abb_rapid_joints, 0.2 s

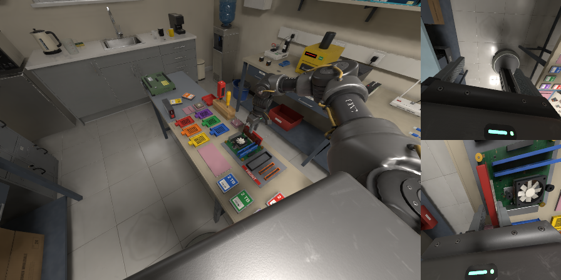R joints 92 47 -121 72 -62 10 106, 559 -488 100, 0 0 -100, -19 98 -1, 26. L joints -29 140 34 102 -73 39 135, 479 416 438, 0 0 -100, 0 -100 0, 110. Torso joints 867. Base. Camera 122 -30 698, 59 -25 -77, -39 -92 0
T_ROB_R: MoveAbsJ [92.2,47.5,-121.3,71.8,-61.9,10.0,105.7], vmax, fine, tool0;
T_ROB_R: g_MoveTo 26.0;
T_ROB_L: MoveAbsJ [-29.5,139.6,33.9,101.8,-72.9,39.1,135.2], vmax, fine, tool0;
T_ROB_L: g_MoveTo 110.0;
Set_torso [867.1];
Set_base [0.0,0.0,0.0];

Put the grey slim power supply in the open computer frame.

T_ROB_R: MoveAbsJ [96.7,49.1,-121.5,74.2,-65.6,11.0,101.0], vmax, fine, tool0;
